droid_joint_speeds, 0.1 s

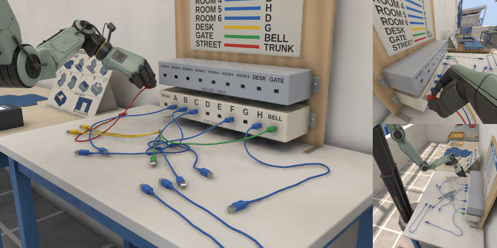R joints -10 20 85 -50 -91 126, 704 -72 144, 61 -19 -77, -32 -95 -2, 2, tips 21 42 147, 22 71 149, 8 54 75, -13 52 67. Torso joints 757. Base. Camera -422 -690 366, 88 38 -27, 39 -92 -2

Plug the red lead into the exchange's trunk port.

[0.11, 0.00, -0.31, -0.01, 0.04, 0.37, 1.00, 0.000, 0.000, 0.000, 0.000, 0.000, 0.000, 0.000, 0.000, 0.000, 0.000, 0.000, 0.000, 0.000, 0.000, 0.000, 0.00]
